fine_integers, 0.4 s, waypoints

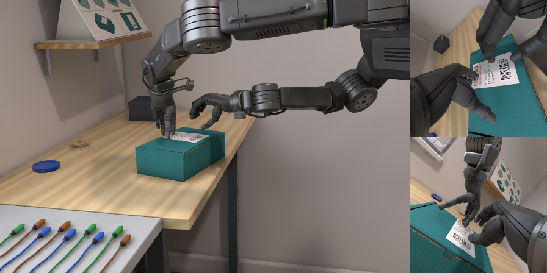R 563 108 907, 63 11 -77, 76 11 64, 27, tips 13 19 104, 18 58 105, 3 58 105, -10 58 102, -23 60 91. L 622 161 875, -9 13 -99, -58 80 16, 81, tips 13 11 103, 18 -88 104, 4 -88 105, -11 -90 102, -24 -87 86. Base. Camera -225 1079 1221, 60 -75 -28, -79 -61 -3
56282,10808,90674,16988,19754,7311,2694,1252,1851,10449,1762,5805,10511,323,5805,10514,-1026,5838,10231,-2319,6032,9136,62210,16144,87454,9533,-29342,-2400,8060,1251,1081,10313,1797,-8845,10447,447,-8777,10539,-1086,-8980,10243,-2362,-8685,8635,0,0,0

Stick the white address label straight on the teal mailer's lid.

56373,10315,90899,16997,19755,7305,2537,1277,1960,10443,1770,5775,10511,326,5773,10498,-1015,5847,10240,-2317,6037,9134,61908,16187,87080,9542,-29257,-2573,8060,1261,1017,10338,1817,-9004,10439,25,-9377,10540,-1082,-8998,10238,-2390,-8796,8564,23,-3,-3
